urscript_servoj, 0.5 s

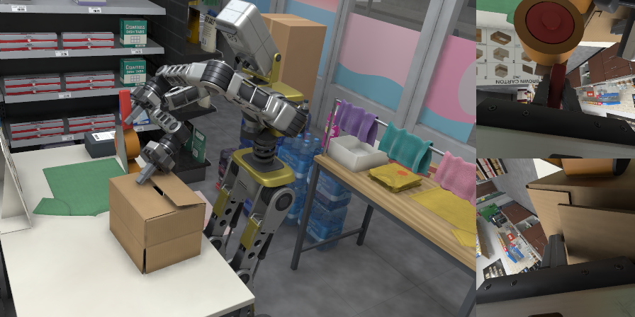R joints 68 11 -84 101 -163 73 -9, 513 92 218, 76 32 -56, -58 -5 -81, 0. L joints 121 -10 -109 85 -106 86 93, 501 -79 355, 75 21 -62, -8 97 24, 22. Torso joints 452. Base. Camera 942 1235 956, -51 -73 -46, -85 52 12
servoj([1.1834, 0.1968, -1.4636, 1.7652, -2.8373, 1.2716, -0.1597]) # right
rq_move(255) # right
servoj([2.1051, -0.1787, -1.9000, 1.4888, -1.8578, 1.5020, 1.6299]) # left
rq_move(204) # left
set_torso([0.452])
set_base([0.000, 0.000, 0.0000])

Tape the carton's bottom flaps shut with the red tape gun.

servoj([1.1770, 0.1981, -1.4689, 1.7624, -2.8465, 1.2645, -0.1541]) # right
servoj([2.1213, -0.1814, -1.8907, 1.4737, -1.8424, 1.5234, 1.5961]) # left
rq_move(255) # left
set_base([0.000, 0.000, -0.0001])
